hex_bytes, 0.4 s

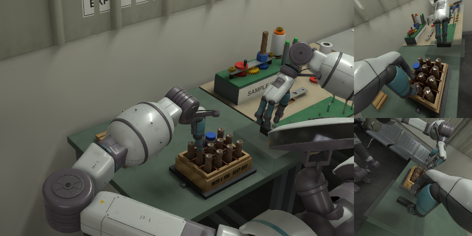R 366 985 1505, -4 100 -3, -78 -5 -62, 36, tips 21 30 154, 34 86 155, 9 86 155. L 108 972 1351, 17 98 1, -11 3 -99, 13, tips 21 -34 153, 24 -78 154, 9 -56 79. Base. Camera 1126, 2 55 84, 100 -3 0

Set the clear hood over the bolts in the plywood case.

800800800800800800B2C8008008008008008008008008008497F765F800800800C5F8038498037F1793803800813892800800800
